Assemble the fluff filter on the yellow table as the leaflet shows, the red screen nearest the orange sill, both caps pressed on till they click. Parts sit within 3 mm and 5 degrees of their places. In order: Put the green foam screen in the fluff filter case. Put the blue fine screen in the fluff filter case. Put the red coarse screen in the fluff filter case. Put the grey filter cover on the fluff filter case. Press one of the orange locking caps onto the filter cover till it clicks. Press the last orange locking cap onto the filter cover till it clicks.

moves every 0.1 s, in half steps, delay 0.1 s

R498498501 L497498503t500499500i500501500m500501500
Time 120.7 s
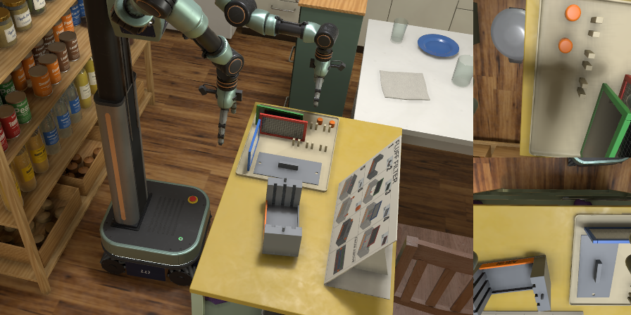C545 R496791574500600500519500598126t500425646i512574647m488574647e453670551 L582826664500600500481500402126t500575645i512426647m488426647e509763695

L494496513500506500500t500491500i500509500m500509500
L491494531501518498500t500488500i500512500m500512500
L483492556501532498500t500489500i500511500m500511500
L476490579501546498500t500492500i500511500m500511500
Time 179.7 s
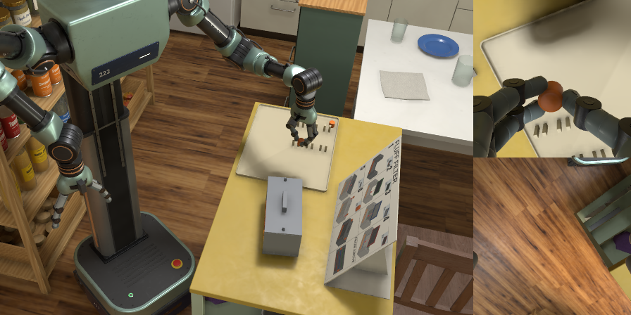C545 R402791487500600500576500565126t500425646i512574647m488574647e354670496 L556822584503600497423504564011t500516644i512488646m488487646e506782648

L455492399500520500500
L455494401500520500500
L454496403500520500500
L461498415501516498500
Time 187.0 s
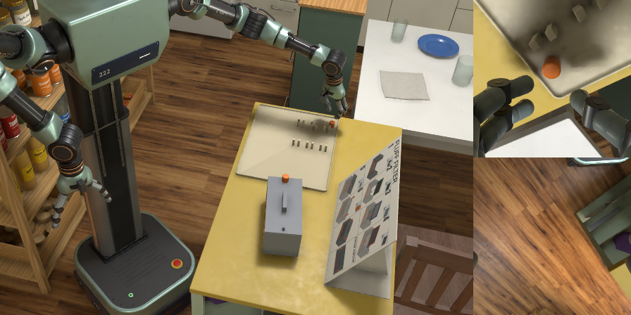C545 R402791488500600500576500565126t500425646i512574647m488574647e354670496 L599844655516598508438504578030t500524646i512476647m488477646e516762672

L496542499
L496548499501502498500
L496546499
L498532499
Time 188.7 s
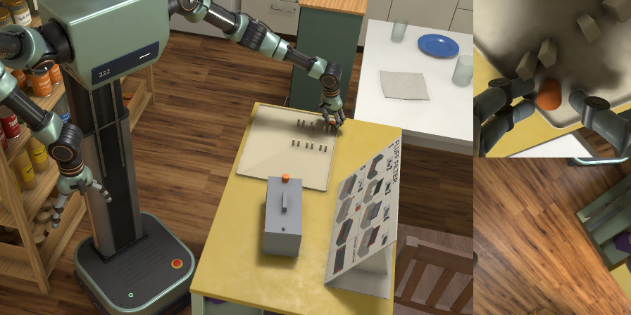C545 R402791487500600500576500565126t500425646i512574647m488574647e354670496 L598855654517598508438504579027t500522646i512478647m488478646e516768664

Lt500494500i500505500m500505500
Lt500494500i500505500m500505500
Lt500495500i500505500m500505500
Lt500494500i500505500m500505500
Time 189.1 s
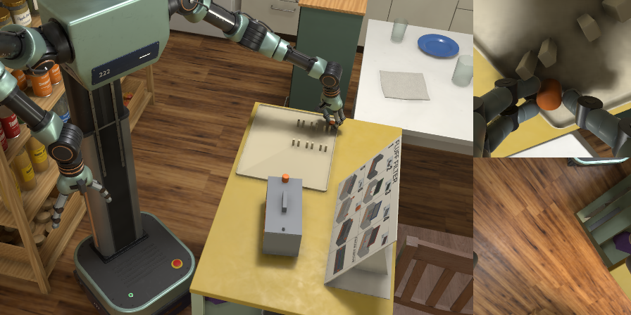C545 R402791487500600500576500565126t500425646i512574647m488574647e354670496 L599855654517598508438504579016t500516646i512483647m488483647e516768664

Lt500498499i500501500m500501500
Lt500490495i500507497m500507497
L498498501t500481491i500513494m500514494
Lt500476488i500518492m500518492
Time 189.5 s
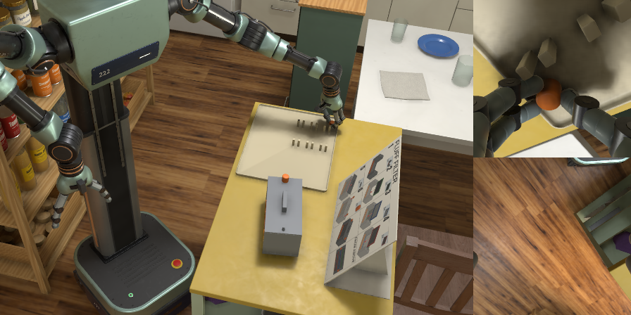C545 R402791487500600500576500565126t500425646i512574647m488574647e354670496 L598855654517598508438504579012t500514645i512485646m488484646e516768664

L498494501t500478489
L496474499t500478489m500518493
L494450492500502500500m500518492
L488428471500510500500
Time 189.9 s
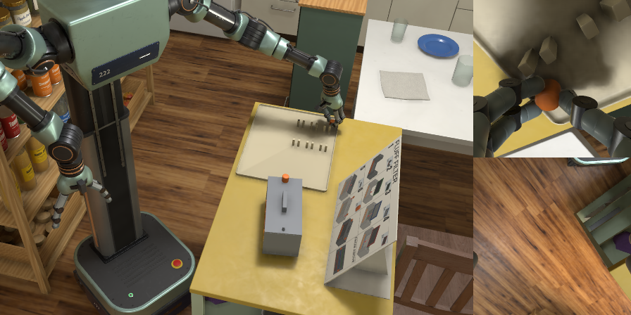C545 R402791487500600500576500565126t500425646i512574647m488574647e354670496 L598849653517598508439504579011t500513645i512485646m488484646e515766668

L478420449500516500500
L467426429500522500500
L461436415499526502500
L459446406499528502500
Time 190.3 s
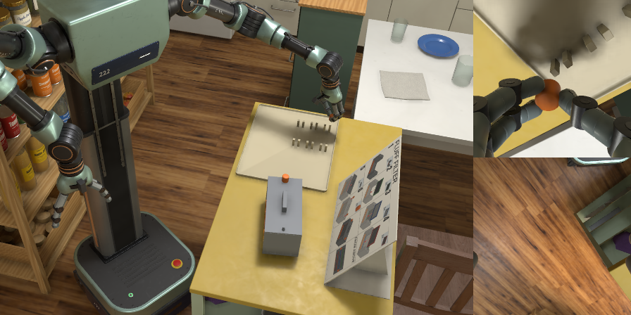C545 R402791488500600500576500565126t500425646i512574647m488574647e354670496 L593836640518598506451504587011t500513645i512485646m488484646e515761676

L460456404499530502500
L459462400499530502500
L457464399500532500500
L457468401500530500500
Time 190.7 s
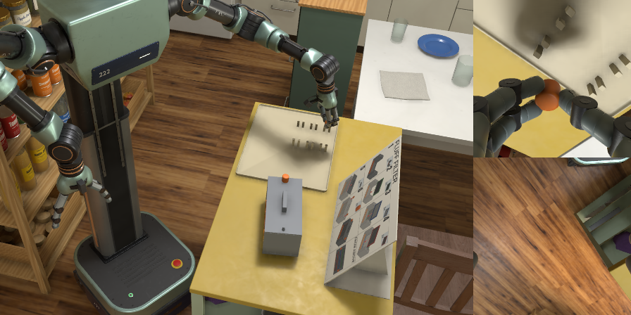C545 R402791487500600500576500565126t500425646i512574647m488574647e354670496 L585828620518598502470504595011t500513645i512485646m488484646e514765671

L457472399500530500500
L458474397499532502500
L458476397499532502500
L457478399498532499500
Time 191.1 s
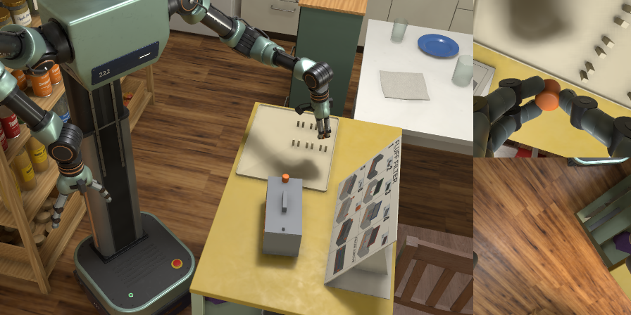C545 R402791487500600500576500565126t500425646i512574647m488574647e354670496 L575823596517598497495504600011t500513645i512485646m488484646e512775658

L456482397498532499500
L456482397500532500500
L456484397500532500500
L456486397500532500500
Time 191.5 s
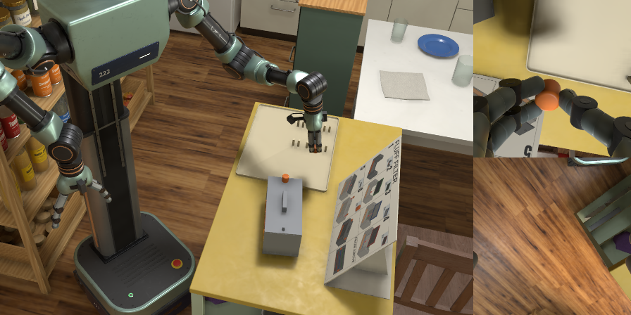C545 R402791487500600500576500565126t500425646i512574647m488574647e354670496 L568820578517598494515504599011t500513645i512485646m488484646e506783638

L456488397500532500500
L458488397500532500500
L458490397500532500500
L457490399500532500500
